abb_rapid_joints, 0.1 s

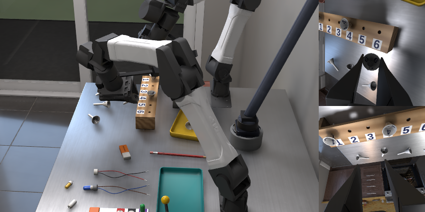R joints 27 -19 115 58 104 23, 299 -207 151, 49 -3 -87, 0 100 -4, 44. L joints 37 37 63 69 59 36, 344 -49 119, -18 -51 -84, 1 85 -52, 29. Camera 211 1195 851, 4 -85 -52, -100 -5 1
T_ROB_R: MoveAbsJ [27.0,-18.9,115.3,57.6,104.5,23.0], vmax, fine, tool0;
T_ROB_R: g_MoveTo 43.6;
T_ROB_L: MoveAbsJ [36.7,37.4,63.1,68.6,59.0,36.3], vmax, fine, tool0;
T_ROB_L: g_MoveTo 28.7;

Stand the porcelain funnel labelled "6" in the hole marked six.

T_ROB_L: MoveAbsJ [36.1,37.7,64.0,69.5,54.2,47.2], vmax, fine, tool0;
T_ROB_L: g_MoveTo 25.7;
